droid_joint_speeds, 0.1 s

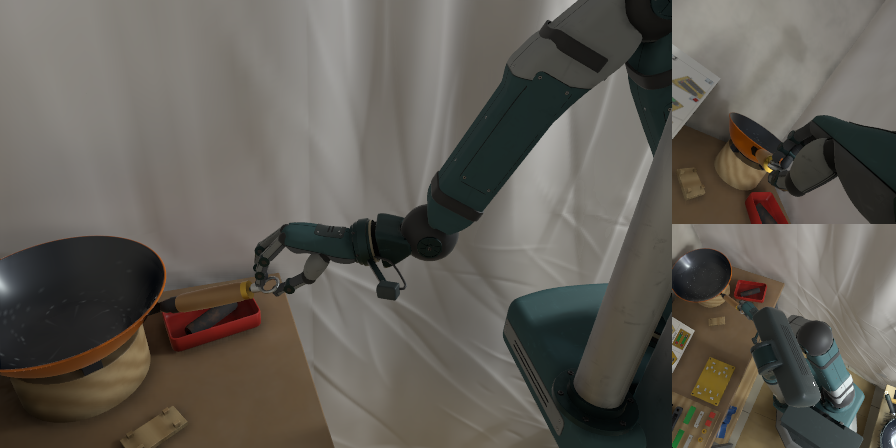R joints -77 19 135 -48 7, 167 542 1010, 7 61 -79, 27 75 60, 12, tips 15 33 124, 24 59 125, 6 61 125. Torso joints 611. Base. Camera -425 505 1468, 85 -8 -52, -9 -100 1

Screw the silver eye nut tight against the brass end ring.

[0.09, 0.08, 0.04, 0.02, 2.06, 1.00, 0.003, 0.021, -0.010, 0.000, 0.000, 0.000, 0.000, -0.011, -0.006, 0.000, 0.000, 0.000, 0.00]
